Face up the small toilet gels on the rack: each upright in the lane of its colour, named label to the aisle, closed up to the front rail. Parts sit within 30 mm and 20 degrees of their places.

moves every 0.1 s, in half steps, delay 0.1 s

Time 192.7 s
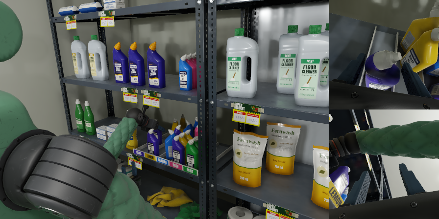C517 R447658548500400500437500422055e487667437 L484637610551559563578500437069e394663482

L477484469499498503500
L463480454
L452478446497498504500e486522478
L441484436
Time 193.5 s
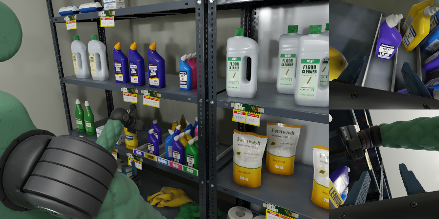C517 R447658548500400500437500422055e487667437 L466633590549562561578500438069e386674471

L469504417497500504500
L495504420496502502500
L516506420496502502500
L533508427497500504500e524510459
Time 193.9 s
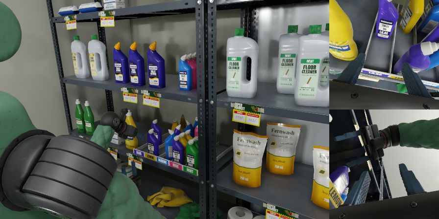C517 R447658548500400500437500422055e487667437 L459634574548564560578500437069e381681461

L539508435497500504500
L536506451496500502500
L529502465
L517500480
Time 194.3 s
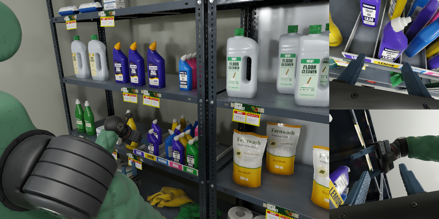C517 R447658548500400500437500422055e487666437 L466636560547566558578500437069e385683452

hold
hold
hold
L512498514
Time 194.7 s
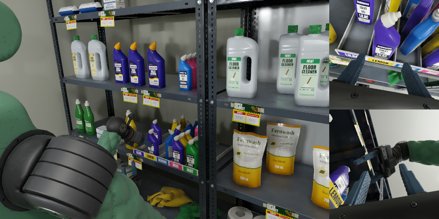C517 R447658548500400500437500422055e487666437 L468636558547566558578500437069e386683451

L525500532502500499500
L537500546504500498500
L542502553505500497500
L541502549504500496500
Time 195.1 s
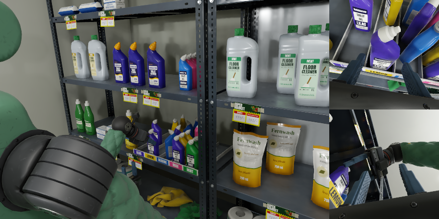C517 R447658548500400500437500422055e487666437 L474637566547565559578500437069e388681455

L534502541
L518500522502500499500
L505496506
L499496498502500499500
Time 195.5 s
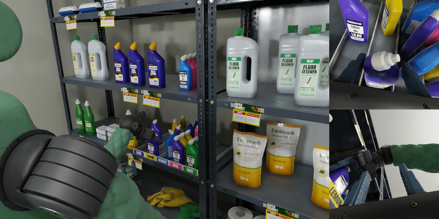C517 R447658548500400500437500422055e487666437 L480638573548564560578500437069e392677460

L499496498502500499460
L499498498500500500460
L499498498500500500460
L499496498500500500460
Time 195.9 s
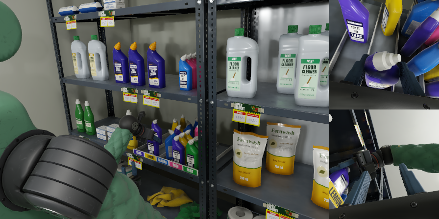C517 R447658548500400500437500422055e487666437 L480638573549563560578500437056e392677459

L500494500500500500490
L504480507500500500490
L507464514500500500490
L504456521
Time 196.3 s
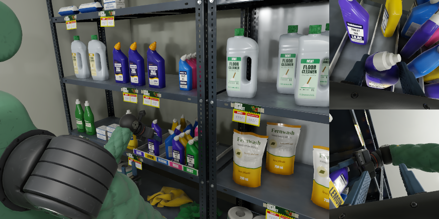C517 R447658548500400500437500422055e487667437 L481636575549563560578500437055e392677461

L498456523
L497472515
hold
hold
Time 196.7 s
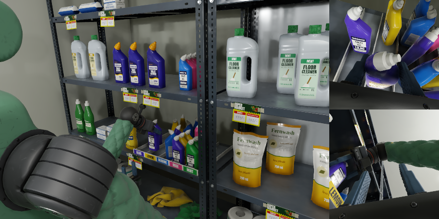C517 R447658548500400500437500422055e487666437 L481629579549563560578500437055e395672467

hold
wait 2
L493492513
L486488530
L479486547
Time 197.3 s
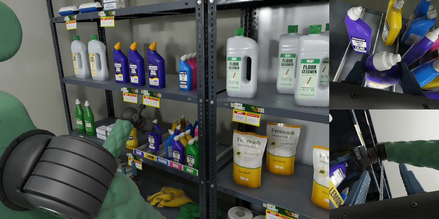C517 R447658548500400500437500422055e487667437 L481629580549563560578500437055e395672467

L478488554
L479496560502500499500
L483506560
L493518553
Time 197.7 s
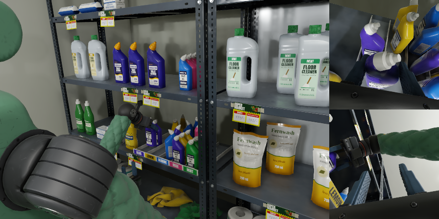C517 R447658548500400500437500422055e487667437 L477628591549563560578500437055e393669475

L502530539
L506534526
L509528513
L506516504
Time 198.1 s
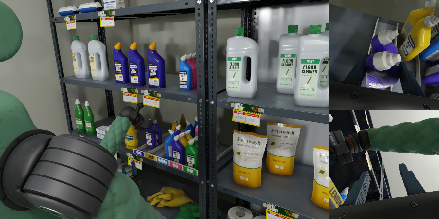C517 R447658548500400500437500422055e487667436 L476634601549563561578500437055e391667478

L502508499500500500515
hold
hold
L501498497
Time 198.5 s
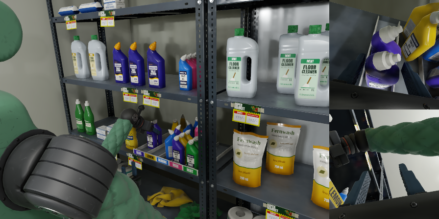C517 R447658548500400500437500422055e487667436 L477638602549563561578500437069e391667478

hold
hold
hold
L487492484
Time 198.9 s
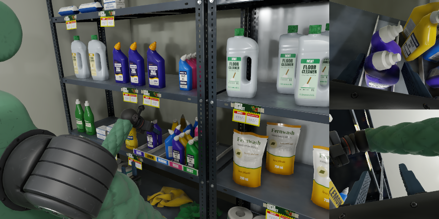C517 R447658548500400500437500422055e487667437 L477638602549563561578500437070e391667478

L476488470501498502500
L468488455499496503500
L469486444e496520471
L479486428498498501500
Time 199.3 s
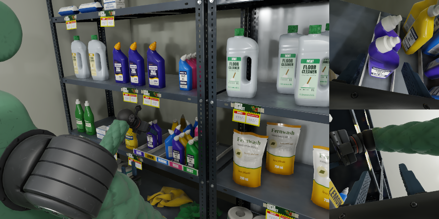C517 R447658548500400500437500422055e487667437 L472636595547563561579501439070e389670475

L494488418498500501500
L512492409
L525494402498502501500
L535496397
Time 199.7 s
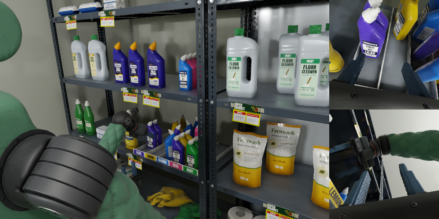C517 R447658548500400500437500422055e487666437 L472635577547564561579500438070e389676464

L544498397498502501500
L553500401498502501500e507512470
L557502404498502501500e495508489
L559502409498502501500e501504488
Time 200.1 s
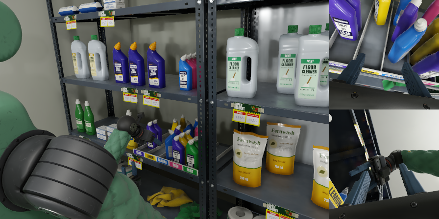C517 R447657547500400500437500422055e487667437 L481635556547565559578500438070e391680453

L560502416498502501500e496500504
L558502424e501496506
L551504436499500503500e514496493
L542502450498500501500e521496489
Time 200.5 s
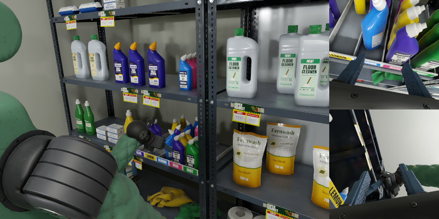C517 R447658548500400500437500422055e487667437 L494636539547566559578500437070e390681452

L531500464e506496508
L515498481e497496517
hold
hold
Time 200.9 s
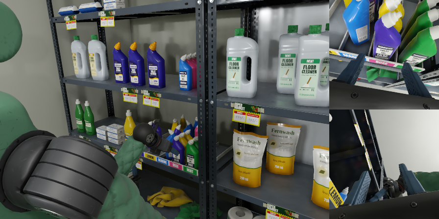C517 R447658548500400500437500422055e487667437 L500636533547567558578500437070e392681451

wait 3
L497498499
hold
L497498499
hold
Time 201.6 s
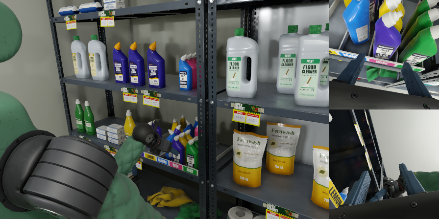C517 R447658548500400500437500422055e487667437 L499637533547567558578500437070e392681452

hold
L510498515502500499500
L525500532504500496500
L538500548508500494500
L543500554510500493500
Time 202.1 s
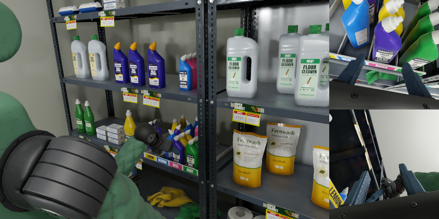C517 R447657547500400500437500422055e487667437 L502637537548565559578500437070e393680453

L541500551508500494500
L534500541506500495500
L518496522504500496500
hold
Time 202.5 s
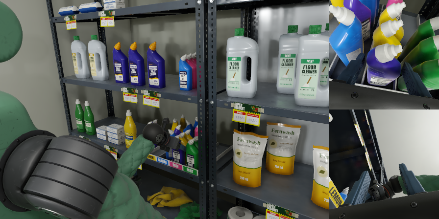C517 R447658548500400500437500422055e487667437 L511638548550560562578500437070e396677458

hold
L498496496500500500460
L499498498500500500460
L499498498500500500460
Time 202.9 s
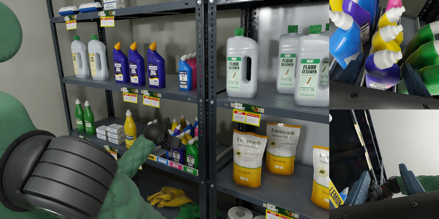C517 R447657547500400500437500422055e487667437 L511638549551559563578500437070e396676458

L499498498500500500490
L499494498502500499490
L500478496504502498490
L499460494504502496500
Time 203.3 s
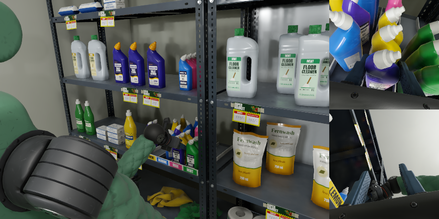C517 R447658548500400500437500422055e487667437 L512638548551559563578500437055e396676458

L489448496
L475446504
L454452519
L436462533499500503500
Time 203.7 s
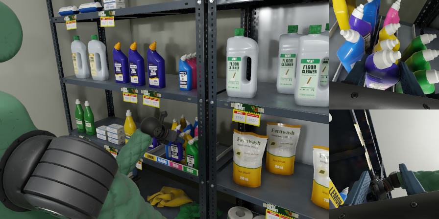C517 R447657547500400500437500422055e487667437 L509628549552557564577500437055e397675460

L422474546497500504500
L418484555497500504500
L417492567496498502500
L419498575
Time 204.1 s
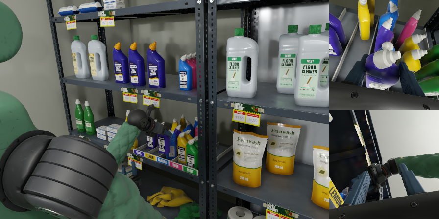C517 R447658548500400500437500422055e487667437 L492624560551559563577500437055e390674467

L427504577
L432510579
L444512575
L454512568
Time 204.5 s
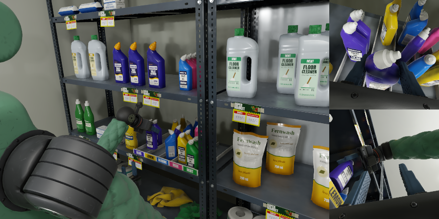C517 R447658548500400500437500422055e487667437 L477626577551560562578500437055e381673475

L467508550502500499500
L475506535
L488500515
hold
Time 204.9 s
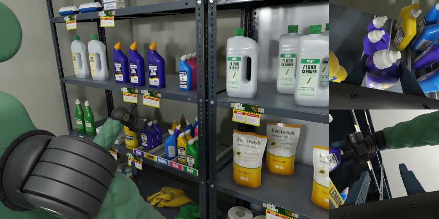C517 R447658548500400500437500422055e487667437 L471629587551559562578500437055e375672479

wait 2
L501496497
hold
L503496496
hold
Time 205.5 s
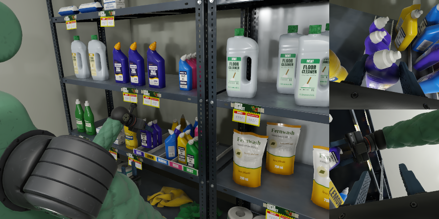C517 R447658548500400500437500422055e487667437 L470629588551559563578500437055e374672479

hold
hold
L497500508
L494506519502500499500
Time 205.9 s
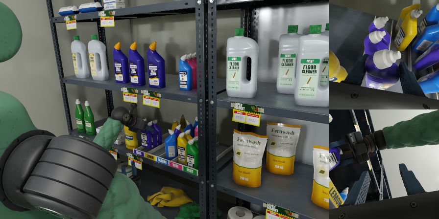C517 R447658548500400500437500422055e487667437 L471629588551559563578500437055e375672479

L497518524
L501528524
L505530518
L505526511
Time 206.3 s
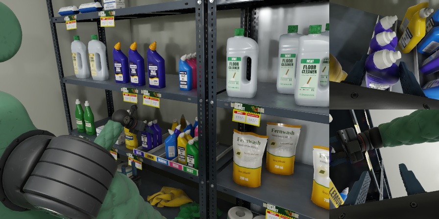C517 R447658548500400500437500422055e487667437 L470633593551559563578500437055e373672480

L504516503
L502508499500500500514
hold
L501498497
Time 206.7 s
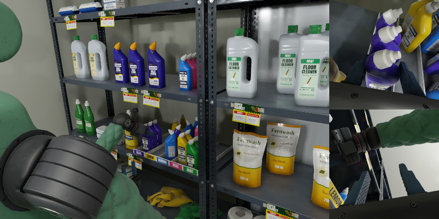C517 R447657548500400500437500422055e487667437 L471638594551559563578500437065e373672479

hold
hold
hold
R515496486 L489490483501496502500
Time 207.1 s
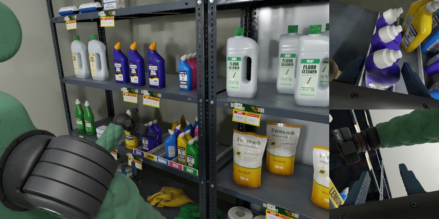C517 R447658548500400500437500422055e487667437 L471638595551559563578500437069e373672479

R531496473 L477482469501494502500
R550498457 L472474458498494501500
R561496447 L475470455498494501493
R568498443 L494470454499494503500
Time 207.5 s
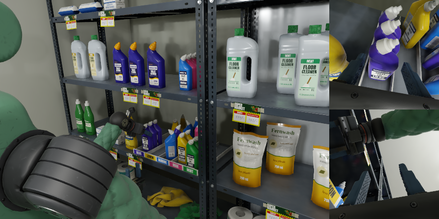C517 R453657543500400500437500422055e494669431 L467635589549559564580500440069e371674477

R567498446e557504453 L516472456499496503500
R558498455500500500500e547500465 L539474462
R541498466e530498476 L556480474498500501500
R520498481 L572490491498502501500
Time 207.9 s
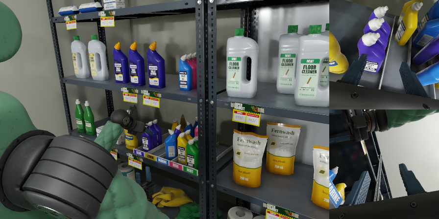C517 R467658531500400500437500422055e507671420 L471629580546560565581501442062e375675475

R505496493 L574502509498502501500
L572514526498502501500
L568520542500504500500
L563526549500504500500
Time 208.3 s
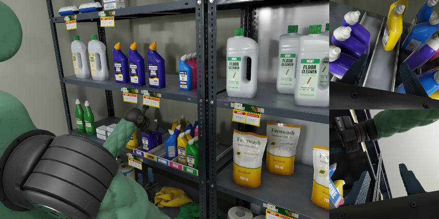C517 R469658530500400500437500422055e509671417 L487631583546562564581501441062e385670477

L553526552498502501500
L540520543498502501500
L525514532
L511506517
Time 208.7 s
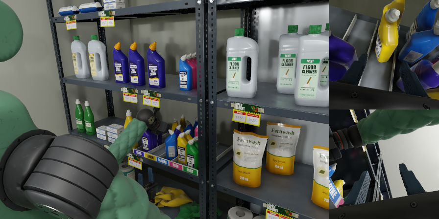C517 R469658530500400500437500422055e509671417 L498637594547563562579501439062e392664482

hold
hold
L497496499
hold
R498498501
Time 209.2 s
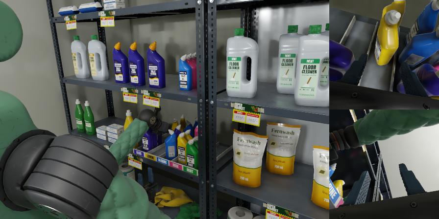C517 R469657530500400500437500422055e509671417 L499638595547563562579501439062e393662483

R496498502 L496496500
R496498500 L494496501
hold
hold
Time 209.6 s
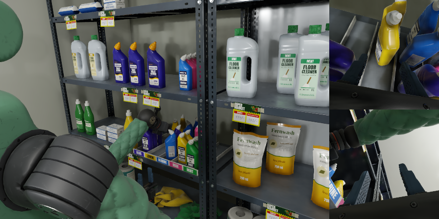C517 R468658530500400500437500422055e509671418 L498638595547563562579501439062e393662483

hold
L509494509498502501500
L522492520
L531488536496502502500
L533490544495500503500
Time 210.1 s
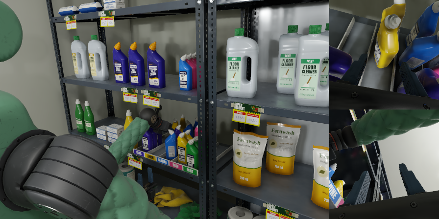C517 R468658530500400500437500422055e509671418 L501637598547563561579500438062e395660485

L534494550495498503500
L532504546496496502500
L525510537498494501500
L517512525
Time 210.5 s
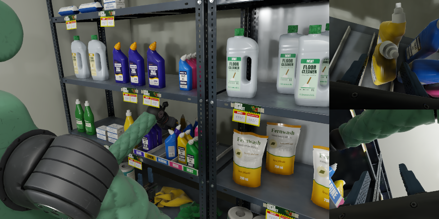C517 R468658530500400500437500422055e509671418 L508637608545567559580500439062e402650492

L506506512500496500500
L500500504
hold
L496496497500500500460
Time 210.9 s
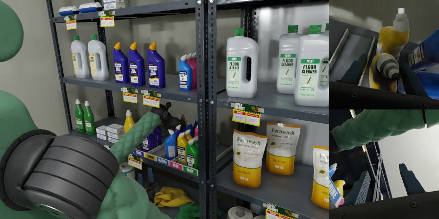C517 R468658530500400500437500422055e509671418 L511640612543567560581500442062e404646493

L498496496500500500460
L499496498500500500460
L497496499500500500460
L497496499500500500490
